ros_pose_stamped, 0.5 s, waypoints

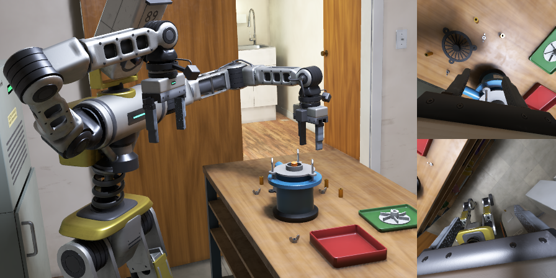R 295 -170 1224, 0 0 -100, 0 -100 0, 110. L 457 406 1048, 0 0 -100, 82 -57 0, 66. Base. Camera 894 -1154 1497, -44 86 -25, 90 44 -6
right_pose: {position: {x: 0.2952, y: -0.1705, z: 1.2240}, orientation: {x: 1.000, y: 0.000, z: 0.000, w: 0.000}}
right_gripper: {position: 0.1100}
left_pose: {position: {x: 0.4571, y: 0.4063, z: 1.0477}, orientation: {x: -0.887, y: -0.462, z: -0.003, w: 0.000}}
left_gripper: {position: 0.0665}
base: {forward: 0.0000, left: 0.0000, turn_left: 0.000}

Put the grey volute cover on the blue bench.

right_pose: {position: {x: 0.2953, y: -0.1706, z: 1.2237}, orientation: {x: 1.000, y: 0.000, z: 0.000, w: 0.000}}
left_pose: {position: {x: 0.4422, y: 0.2806, z: 1.0666}, orientation: {x: -0.887, y: -0.462, z: 0.001, w: -0.001}}
base: {forward: -0.0001, left: 0.0000, turn_left: 0.000}
